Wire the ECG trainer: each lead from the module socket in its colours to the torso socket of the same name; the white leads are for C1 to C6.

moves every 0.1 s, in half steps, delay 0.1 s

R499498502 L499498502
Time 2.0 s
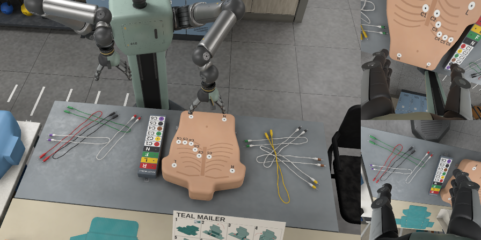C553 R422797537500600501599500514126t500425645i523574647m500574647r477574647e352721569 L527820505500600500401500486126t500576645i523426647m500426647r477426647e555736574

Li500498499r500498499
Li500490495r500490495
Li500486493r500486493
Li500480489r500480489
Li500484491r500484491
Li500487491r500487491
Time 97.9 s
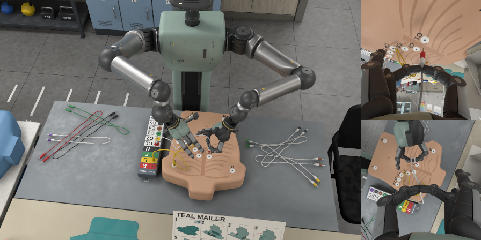C553 R510811458543589514532499405000t500490630i523577645m500504632r477578645e433748511 L530850471450584481538502408000t500512630i523422645m500494632r477422645e630788521

R499510502
L499500502500500500500
hold
hold
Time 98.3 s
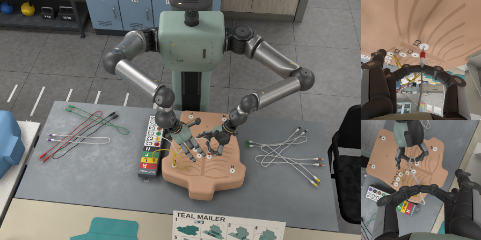C553 R510814458542589515533500406000t500490630i523577645m500504632r477578645e434748510 L530853471450584481538502408000t500512630i523422645m500494632r477422645e631789521

hold
hold
R495500503 L496496501
hold
hold
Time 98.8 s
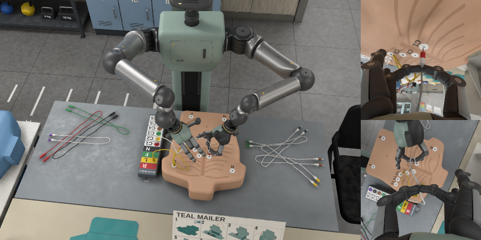C553 R510814458542589515533500406000t500490630i523577645m500504632r477578645e433749511 L529853471450584481538502408000t500512630i523422645m500494632r477422645e630789521

hold
R499500504
R499504504 L498502500
R499508502 L498506499
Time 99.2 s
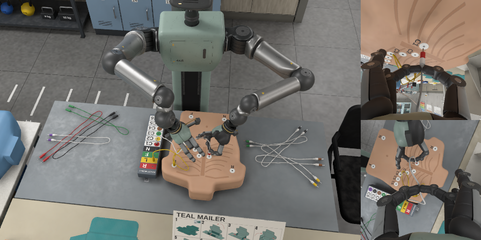C553 R510815458542589515533500406000t500490630i523577645m500504632r477578645e433749510 L529853471450584481538502408000t500512630i523422645m500494632r477422645e630789521

R499510502 L498508500
R499510502 L499506502
R499510502 L499506502
R499510504 L499506502
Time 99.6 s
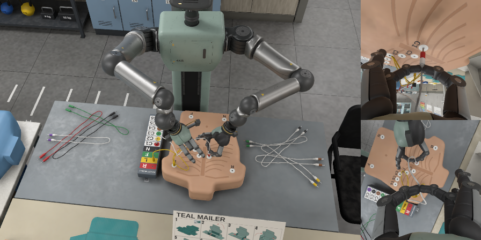C553 R510817458542589515533500406000t500490630i523577645m500504632r477578645e433750510 L529856471450584481538502408000t500512630i523422645m500494632r477422645e630790521

R499506504 L499506502
R497504503 L500506502
hold
hold
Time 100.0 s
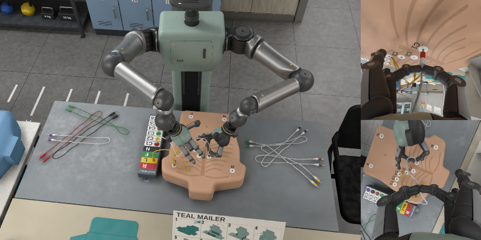C553 R509818458542589515533500406000t500490630i523577645m500504632r477578645e432751510 L529856471450584481538502408000t500512630i523422645m500494632r477422645e630791521

L499504502
L499506502t500480484i500499499m500530473r500498499
L501510504t500476480m500534465r500499500
L501512504t500476479m500535463
L500512502i500501500
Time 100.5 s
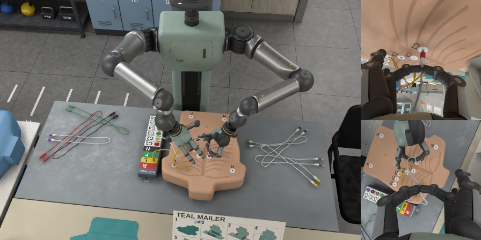C553 R509818458542589515533500406000t500490630i523577645m500504632r477578645e432751510 L529857471450584481538502408000t500512630i523422645m500494632r477421644e630791521

L499516504t500476479r500501500
L499518504
L501522504
L501526504
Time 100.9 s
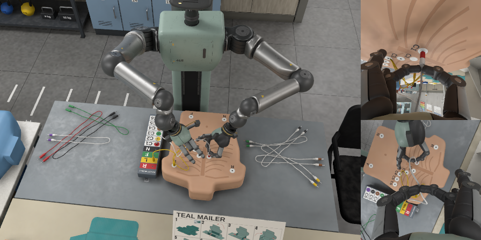C553 R509818458542589515533500406000t500490630i523577645m500504632r477578645e432751510 L529858471449584480538501408000t500511630i523423645m500493632r477422645e630792521

L499524504
L499526504
L499530504
L499534504
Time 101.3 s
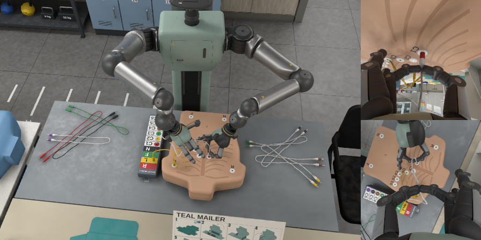C553 R510818458542589515533500406000t500490630i523577645m500504632r477578645e432751509 L529859471449584480538501408001t500511629i523423645m500493631r477422645e630793521

L499538504
L501542504
L500500498500500500500t500476481m500536466
hold
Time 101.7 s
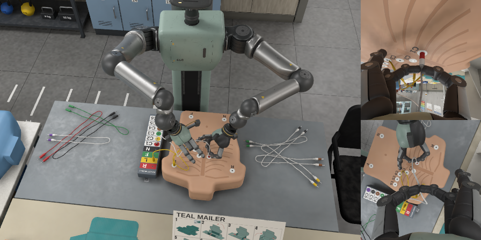C553 R509818458542589515533500406000t500490630i523577645m500504632r477578645e433751509 L530859471449583479538500408001t500511628i523423645m500493630r477422645e631793522

hold
L496502501
hold
Lt500476479m500536464
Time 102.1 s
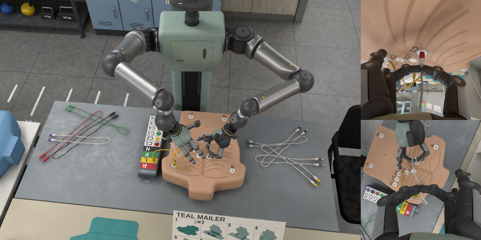C553 R510818458542589515533500406000t500490630i523577645m500504632r477578645e432751510 L530859470449583479538501408000t500511630i523423645m500493631r477422645e631793522

L498498500
hold
hold
hold
L499498502
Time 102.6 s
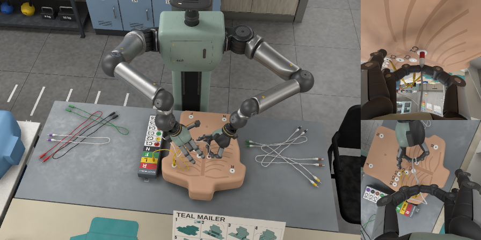C553 R509818458542589515533500406000t500490630i523577645m500504632r477578645e432751510 L530858471449583480538501408000t500511630i523423645m500494632r477422645e631793522

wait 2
Lt500475478m500536462
Lt500475479
Lt500479483i500495498m500531471r500496498
Lt500491493i500485492m500514488r500488494
Lt500503498i500480488m500496497r500482489
Lt500505499i500481488m500491498
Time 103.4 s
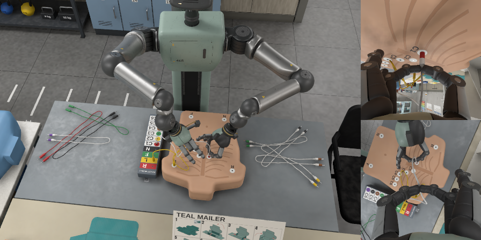C553 R509818458542589515533500406000t500490630i523577645m500504632r477578645e432751510 L530858470449583479538501408001t500512629i523408637m500493630r477410638e631793522

Lt500506499i500486490m500490499r500488491
Lm500492501r500493495
Lt500502500m500497501
R499500502 Lr500497498
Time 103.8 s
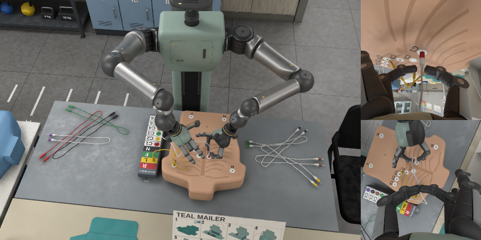C553 R509818458542589515533500406000t500490630i523577645m500504632r477578645e432751510 L530858470449583479538501408014t500517629i523398630m500485630r477401631e631793522

R501506489500500502500 L505484503t500504500m500497500r500497498
R507516471499502504500 L512462505m500496500
R514528455498502507500 L516436506
R517544442499504511500 L516416508
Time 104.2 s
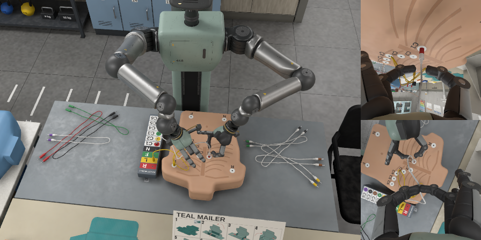C553 R511822452540591514532501405000t500490630i523577645m500504632r477578645e441752507 L532851471449583479538500408020t500519629i523398629m500481630r477397629e633789524

R517562436499504513500t500508495 L498404500
R518576438497506513500t500509494m500485490 L477404491
R511552454497506513500t500511493m500484488 L473432492
R504510474497504511500t500512492m500482486 L483470498
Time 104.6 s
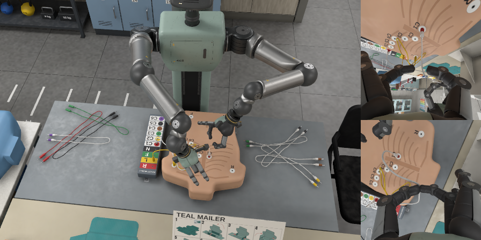C553 R515836438530594513528504404000t500490630i523577645m500504632r477578645e465762504 L529832470449583479538501408022t500520629i523398629m500481631r477398629e630781521

R502462491
R501434504t500509494m500486490r500499501 L499498504
R497446505t500501501i500504498m500495498r500504498
R495474505t500479513i500514492m500523513r500515492
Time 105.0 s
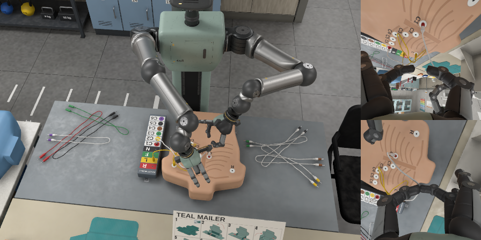C553 R515826437529595511528503404000t500490630i523578645m500504633r477578645e471758507 L529831470449583479538500408022t500520629i523398629m500481631r477398629e630781521

R495490503500500500500t500456515i500518490m500550515r500519489
R494490501t500451512i500518489m500550511r500517489
R495484503i500514490m500539503r500513490
R495478505t500479500r500509493
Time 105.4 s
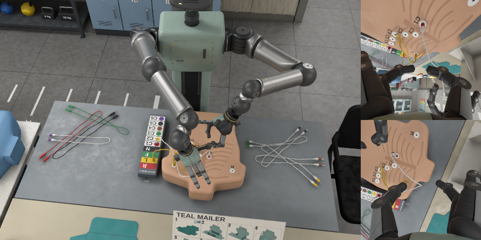C553 R515824436529595512528503404085t500448646i523598634m500550647r477597634e472757507 L529832470449583480538501408022t500520629i523398629m500481631r477398629e630781521

R495478503i500505495
R493478504
R493480504e501492504
R493482504e497492503
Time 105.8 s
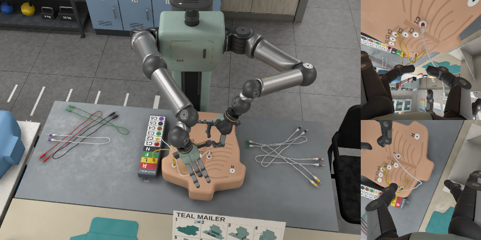C553 R514819436529595512528503404102t500439645i523599632m500559647r477603629e472754508 L529832470449583479538501408022t500520629i523398629m500481631r477398629e630781521

R495488503i500502498e500498502 Le498494499
Re502504500
Ri500502498
hold
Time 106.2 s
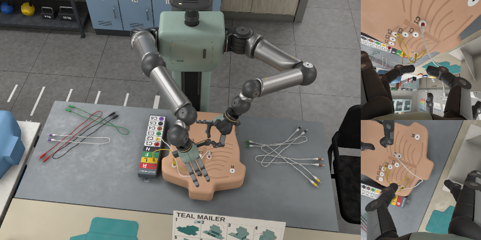C553 R514818436529595512528503404102t500439645i523598633m500559647r477603629e471753509 L529832470449583479538501408022t500520629i523398629m500481631r477398629e630780521

Ri500505496
hold
hold
R495500505
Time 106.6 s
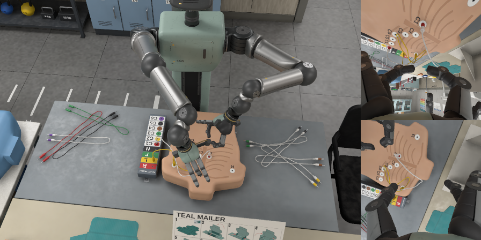C553 R514818436529595511528503404102t500439645i523601631m500559647r477603629e471753509 L529832470449583479538501408022t500520629i523398629m500481631r477398629e630780521

Ri500502498
R497498505
hold
Ri500502498
R492494508498498500500t500503500i500502498m500497500 L504500499502498500500t500499500
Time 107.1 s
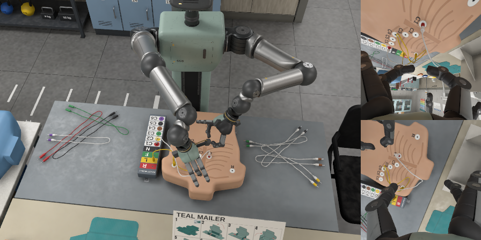C553 R513818436529595511528503404102t500439645i523600631m500559647r477603629e471753509 L529832470449583479538501408022t500520629i523398629m500481631r477398629e630780521

R480484517494492501500t500507500m500494500 L518504489508496500500t500497499i500501500m500504498r500501501
R466470529491484504500t500510500m500490500 L533510484515496501500t500499500i500500499m500501500r500500499
R450458541487474507500t500511500m500489500 L544520487515496501500t500499500i500500499m500502499r500500499
R438450550482466509500m500488497 L558532494514496499500t500496499i500502502m500506498r500502502
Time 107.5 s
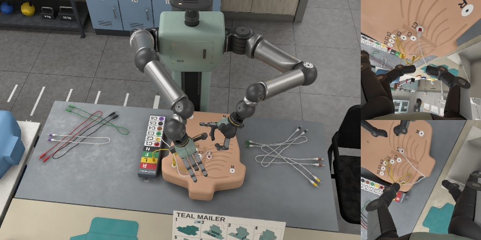C553 R507812441524597508539498408085t500447645i523600632m500550647r477603629e462743512 L536834467449585485541509409019t500519628i523399629m500482630r477399630e631781522

R427444563478458510500t500506500m500488493 L572544499514496497500t500493497i500503503m500511495r500505504
R419448572474454513500t500505500m500488489 L579550503512498497500t500501501i500499500m500499501r500499500
R416458577472452513500t500506497m500489487e392436572 L584556506511500495500
R415466579472448513500t500508493m500490490e394446580 L587560509509502494500t500504502
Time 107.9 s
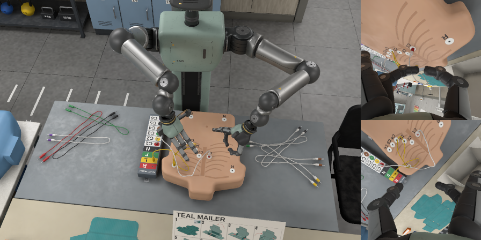C553 R488800457515599492572484432061t500454644i523600632m500533634r477603629e436727526 L556847467452587494542517411015t500518628i523397629m500484630r477398629e637785528

R417478580474448513500t500509490m500490494e397462581 L585562512506504490500
R419492582474448513500t500509488m500490498e390490573 L584562516503506489500
R421506581473448515500t500510489m500494500e386518563 L581562519499508488500
R425514579473450515500t500509493m500495500e385536560 L580564521497510486500
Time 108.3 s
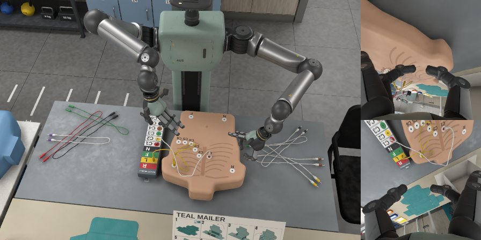C553 R472798471512597478592481465041t500465633i523600632m500524631r477603629e410724543 L573860470457590497539516410018t500519629i523397629m500483630r477398630e642788535

R435522572476456512500t500507496m500496500e401542556 L570558524494510485500
R448526563482462509500t500506499m500496500e417548546 L556550527494510485500
R464522546487472507500t500505500e439546528 L536540530492510485500
R478514528491484504500t500506501 L521526526493508487500
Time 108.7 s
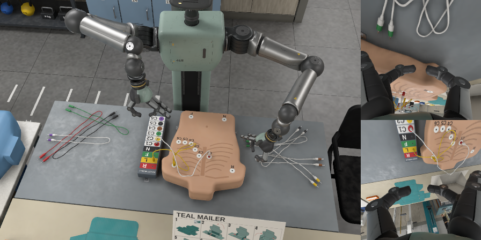C553 R460803484514593465599484497028t500473629i523600632m500519631r477603629e391734553 L586872476468595496533507406018t500519629i523397629m500483630r477398630e646790541

R491508513497494503500t500505501 L508512515
Rt500504500
Rt500500499m500498499
Rt500503498i500501499m500493497r500497502
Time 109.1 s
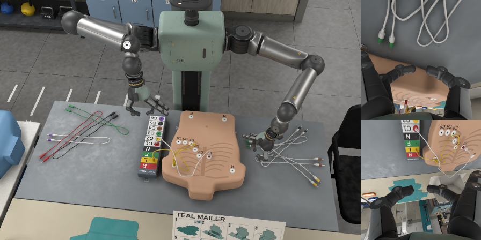C553 R459804485513593465599485498024t500477629i523600632m500519631r477603629e389735555 L587873477469595495532506405018t500519629i523397629m500483630r477398630e646790542

Rt500501500i500503497m500501500r500499500
Rt500502501i500504497m500502501
Rt500501501r500502498 B499506503
Ri500503497r500501499 B496518510
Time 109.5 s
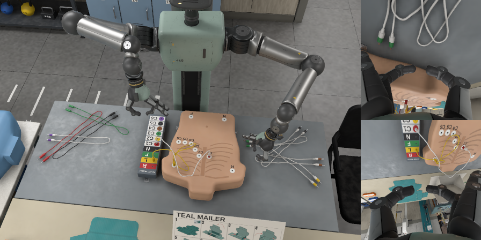C553 R460804485513593465599485498022t500478629i523602630m500519631r477602629e390735554 L587873477470595495532506406018t500519629i523397629m500483630r477398630e647790543

Ri500501499 B492533518
R514494505 B488545524
B486554529
B486556530
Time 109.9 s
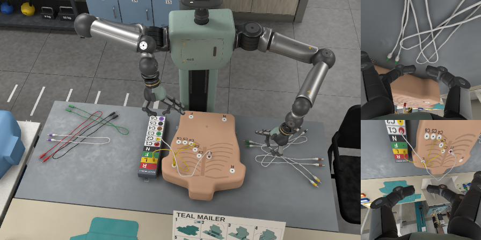C553 R487804486516593466599485505022t500479629i523603629m500519631r477602629e412735550 L615873487470595493539506408018t500519629i523397629m500483630r477398630e670790557

B487552528
B488546525
B492534519
B495521512
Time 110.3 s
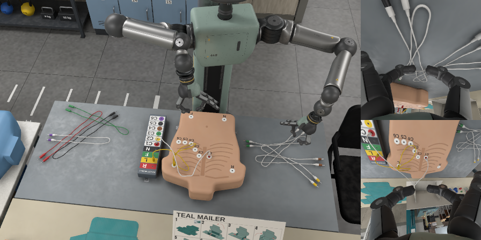C553 R517804490518593467598486512022t500479629i523603629m500519631r477602629e436736548 L644873500470595491546506411018t500519629i523397629m500483630r477398630e693790573

hold
hold
L492520500500494498500 B500500500
L495546503500488500500
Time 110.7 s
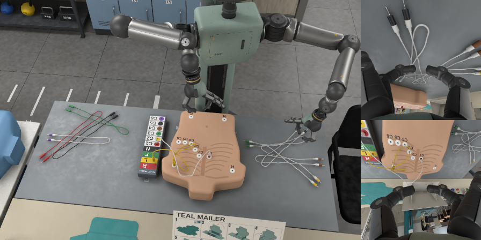C553 R517804489519593467598485513022t500479629i523603629m500519631r477602629e438736548 L645875501471595490548505412018t500519629i523397629m500483630r477398630e695791575

L504562507500488500500
L503560505498490500500
L499546502498494500500
L496528501
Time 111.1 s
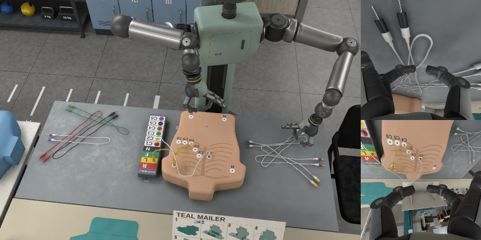C553 R520804490518593467598485513022t500479629i523603629m500519631r477602629e439735548 L646888502471595488554505416018t500519629i523397629m500483630r477398630e695795575

L496516501
L499510502t500497500m500501500
Lt500494500m500505500
Lm500504501
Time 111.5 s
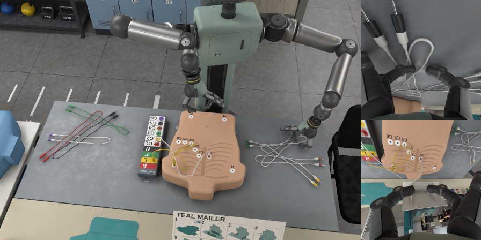C553 R519804490518593467598485513022t500479629i523603629m500519631r477602629e439735548 L645889502471595487554505416016t500517628i523397629m500483630r477398630e694796575

L499504502m500504501
Lt500497500m500499500
hold
Lt500497500
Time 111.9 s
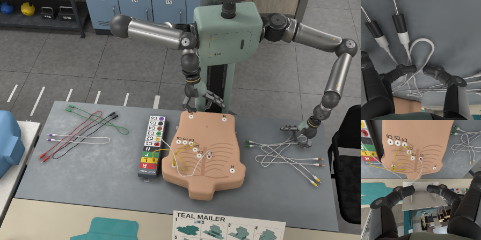C553 R519804490518593467598485513022t500479629i523603629m500519631r477602629e439735548 L645890502471595487554505416011t500512628i523397629m500483630r477398630e694796575

hold
Lt500497501m500499501
hold
Lt500497501
hold
Lt500497500
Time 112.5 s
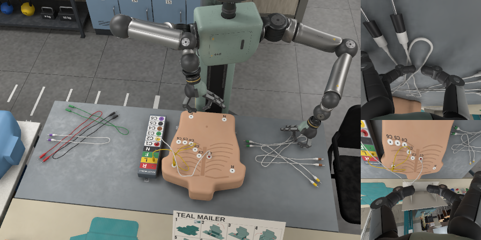C553 R519804490518593467598485513022t500479629i523603629m500519631r477602629e439735548 L645890502471595487554505416008t500509629i523397629m500482630r477398630e694796575

Lm500499501
Lt500497500
hold
Lt500497500
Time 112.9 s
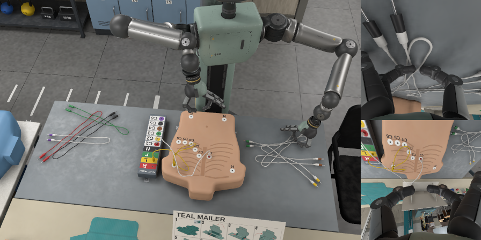C553 R519804490518593467598485513022t500479629i523603629m500519631r477602629e439735548 L645890502471595487554505416005t500505628i523397629m500482629r477398630e694796575

hold
Lt500497500
Lt500501500m500500501
Lt500498498i500502502m500507498r500501501
Lt500494495i500505504m500514494r500504503
Lt500491493i500508506m500518491r500507506
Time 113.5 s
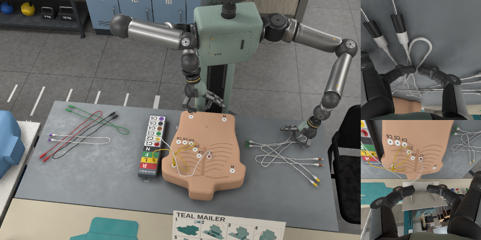C553 R519804490518593467598485513022t500479629i523603629m500519631r477602629e439735548 L645890502471595487554505416000t500502627i523398630m500486628r477399631e694796575

Lt500491494i500507506m500516492r500507506
Lr500506505
Lt500491494i500506505r500506505
Lt500490493i500507506m500516491r500505504
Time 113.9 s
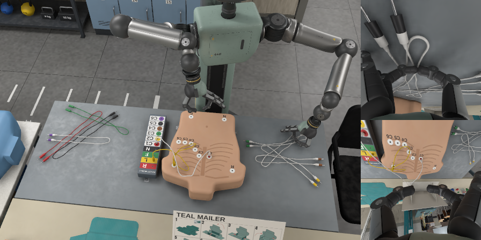C553 R519804490518593467598485513022t500479629i523603629m500519631r477602629e439735548 L645890502471595488554506416000t500502627i523400632m500487628r477407637e694796574

Li500508506
hold
L500500502i500510507
L500484500i500509507m500517491
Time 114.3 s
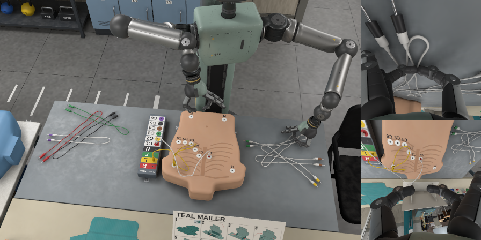C553 R519804490518593467598485513022t500479629i523603629m500519631r477602629e439735548 L645889502471595489554507416000t500502627i523405635m500487629r477412641e694796574

L498466500
L496456501t500490493m500517490r500499499
L494446500498500499500t500491493m500515491
L487440499t500494496i500501501m500510495r500499500
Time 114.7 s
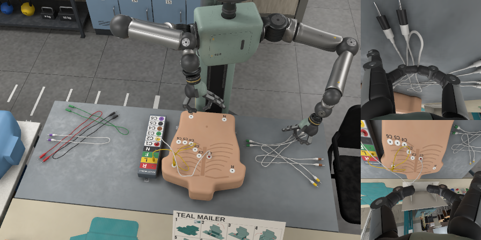C553 R519804490518593467598485513022t500479629i523603629m500519631r477602629e439735548 L645881502471595487554505416000t500502628i523411640m500487629r477414642e695793576

L481432497t500495497m500507496
L472424495500498500500e497472486
L464418495500498502500r500499499
R500500502 L459416492499494504500r500502501
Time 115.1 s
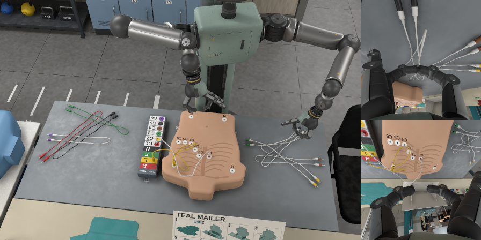C553 R519804490518593467598485513022t500479629i523603629m500519631r477602629e439735548 L639865500471595487555505417000t500502628i523412641m500487630r477412641e695788574

R502500501498498500500 L457418492500492506500r500503502
R504500501499496502500 L455418493498488509500r500504502
R506502500499494502500 L452418491499484513500m500508496
R510504498496492501500 L452418491498482515500r500501500
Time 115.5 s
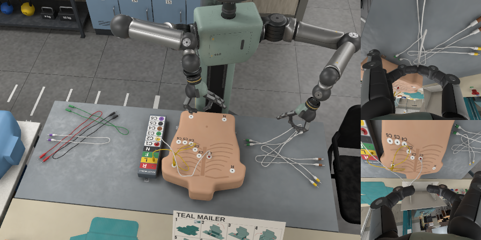C553 R520804490518593467598487516022t500479629i523603629m500519631r477602629e440735547 L629847498466593483562508422000t500502628i523412641m500487630r477417643e694784572

R514504497496490501500 L457420492496478516500r500502501
R516506498497488503500 L459416494495474520500r500503501e503478512
R519506495495486505500 L466414496493472522500
R525508494493482506500 L477410499494468524500r500503501
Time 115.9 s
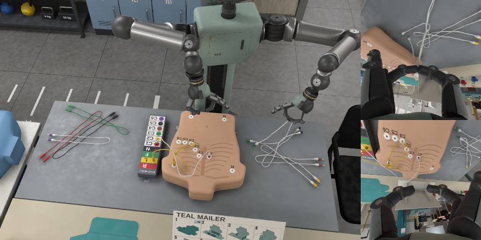C553 R525806488519592465596490527022t500479629i523603629m500519631r477602629e443734545 L620826496457585470576516437000t500502628i523412641m500487630r477420644e695779574

R529510493493480504500 L486410501492466525500r500503501
R533512490493478504500 L492406502490466525500
R536514489491474506500 L497404503488464526500t500494496m500510495
R542520487491470506500 L499400504485466524500t500493495m500512494
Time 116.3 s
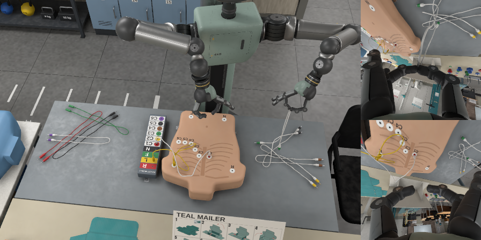C553 R532809486521591464591495542022t500479629i523603629m500519631r477602629e448733540 L618808496453575454585526455000t500502628i523412641m500487630r477422645e697778583

R552524485491466506500e538496470 L499392504483468523500t500491494m500514492
R562528483491462506500e545498466 L496386499480476519500t500490493m500515491
R571532480491458504500e547506457 L490380494477486514500t500489492m500517489
R577536479492456502500e546514453 L478386477476502504500t500488491m500518488
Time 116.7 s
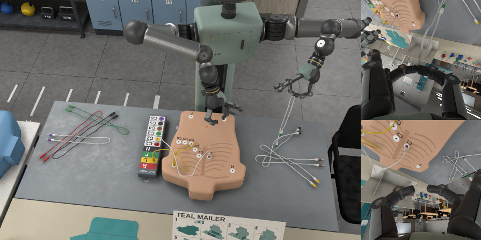C553 R546815482527590465575503566022t500479629i523603629m500519631r477602629e457733532 L618783495453560435588533466000t500501629i523412641m500487630r477422645e698775588

R577538479496456499500e548520453 L465394459478518495500
R573538480497460497500e543524456 L454408448479534489500
R566534482497468495500e538526462 L449424443482542486500
R557530488496474493500e531528468 L451444444486542485500
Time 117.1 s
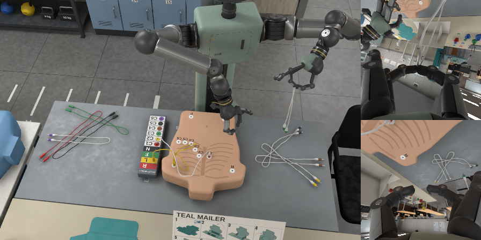C553 R565825477539588473550504586022t500479629i523603629m500519631r477602629e468738523 L608761483441554440578519440000t500501629i523412641m500487630r477422645e692767573

R550526494498478492500e524528471 L454460448488540484500e456460433
R542522496500482492500e520526474 L454476450491534488500
R538518495500484492500 L457488453493528489500
R532516494500486492500 L463498460496518493500t500492494m500514492r500501501
